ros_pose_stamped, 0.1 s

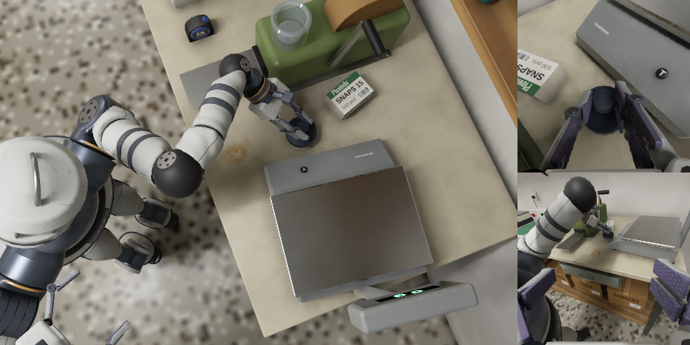R 241 -92 1123, 31 89 -35, 92 -37 -12, 120. L 440 414 935, 74 -3 -67, -4 -100 0, 30. Camera 473 81 1958, -8 18 -98, 91 41 0
right_pose: {position: {x: 0.2406, y: -0.0921, z: 1.1234}, orientation: {x: -0.699, y: -0.431, z: -0.442, w: 0.361}}
right_gripper: {position: 0.1200}
left_pose: {position: {x: 0.4397, y: 0.4136, z: 0.9350}, orientation: {x: 0.914, y: -0.017, z: 0.404, w: 0.007}}
left_gripper: {position: 0.0302}

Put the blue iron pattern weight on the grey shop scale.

right_pose: {position: {x: 0.2404, y: -0.0925, z: 1.1232}, orientation: {x: -0.699, y: -0.431, z: -0.442, w: 0.361}}
left_pose: {position: {x: 0.4409, y: 0.4109, z: 0.9660}, orientation: {x: 0.913, y: -0.017, z: 0.408, w: 0.006}}
left_gripper: {position: 0.0167}
